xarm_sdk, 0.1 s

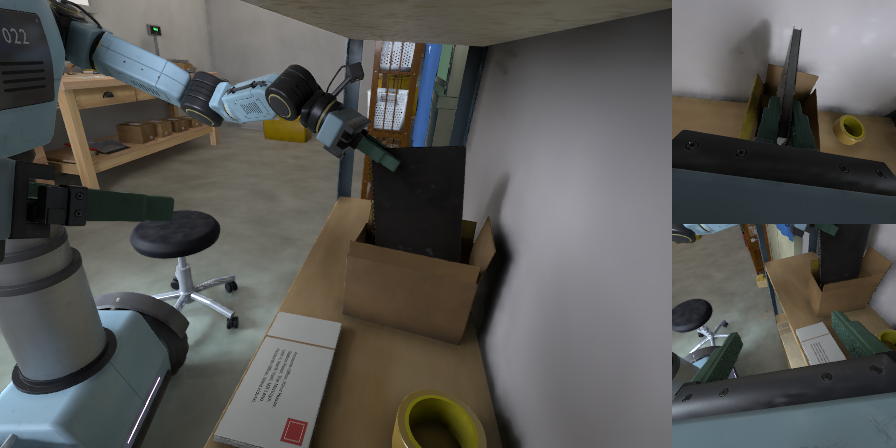R 380 -317 911, 45 80 -39, 89 -44 12, 110. L 695 -61 889, 83 -36 -44, -38 -92 3, 13. Camera 560 -609 1041, 8 89 -44, 100 -6 6
right.set_servo_cartesian([379.8, -317.0, 911.5, 162.4, -65.7, 79.9])
right.set_gripper_position(850)
left.set_servo_cartesian([694.9, -60.9, 888.6, 176.5, -64.0, -19.4])
left.set_gripper_position(99)

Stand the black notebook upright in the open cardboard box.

right.set_servo_cartesian([379.5, -317.0, 911.7, 162.4, -65.7, 80.0])
left.set_servo_cartesian([711.0, -58.8, 867.6, 175.0, -58.2, -18.1])
left.set_gripper_position(5)
